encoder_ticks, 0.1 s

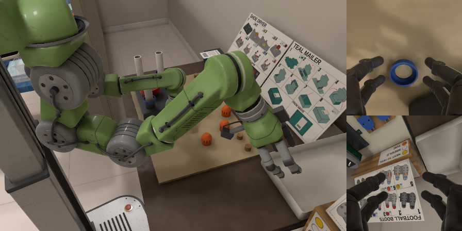R joints 39 -23 88 75 131 133 41, 447 -492 370, 44 -36 -82, 62 78 0, 60, tips 18 -38 147, 18 38 147, -18 38 147, -18 -38 147. L joints -23 -21 68 45 34 -111 10, 453 51 45, 4 3 -100, -66 75 0, 67, tips 19 41 146, 18 -42 146, -18 -42 147, -18 42 146. Torso joints 727. Base. Camera 64 -731 839, 33 69 -65, 88 -47 -6
2487,1784,3044,2904,3538,3558,2515,60,18,-38,147,18,38,147,-18,38,147,-18,-38,147,1787,1808,2826,2563,2433,781,2164,67,19,41,146,18,-42,146,-18,-42,147,-18,42,146,727,0,0,2048

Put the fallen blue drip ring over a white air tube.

2487,1785,3044,2904,3538,3558,2515,60,18,-38,147,18,38,147,-18,38,147,-18,-38,147,1787,1818,2797,2559,2414,818,2147,59,19,40,146,18,-40,146,-18,-40,147,-18,40,146,727,0,0,2048
